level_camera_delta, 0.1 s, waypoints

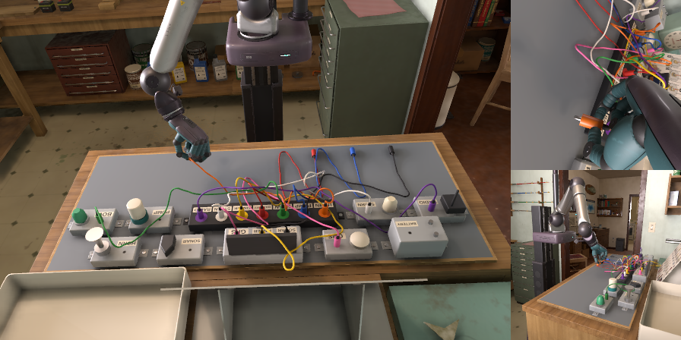R -224 692 786, -24 91 -33, 96 18 -20, 2, tips 17 34 106, 18 58 108, 7 45 63, -10 42 56, -22 42 51. Base. Camera 1708, -4 68 73, 100 6 0

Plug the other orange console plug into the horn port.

R456479422447523507498t501512494i503487493r500499501l501499501 B500499500
